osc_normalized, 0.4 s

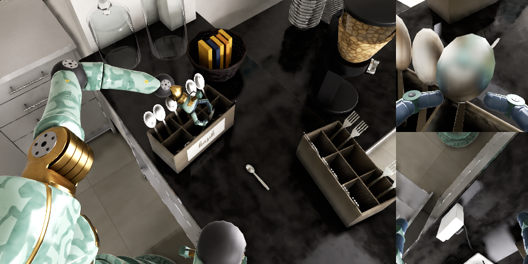R 357 26 327, 0 0 -100, 0 100 0, 83, tips 0 -50 96, 0 49 97. L 274 478 149, 80 -14 -58, -18 -98 -1, 28, tips 0 21 84, 0 -18 84. Camera 364 -78 956, -12 52 -84, 99 16 -5

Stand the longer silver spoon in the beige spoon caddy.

[0.000, 0.000, 0.000, 0.000, 0.000, 0.000, -1.00, 0.000, 0.000, 0.000, 0.000, 0.000, 0.000, -0.004, 0.010, -0.058, 0.000, 0.000, 0.000, 0.69, 0.000, 0.000, 0.000, 0.000, 0.000, 0.000]
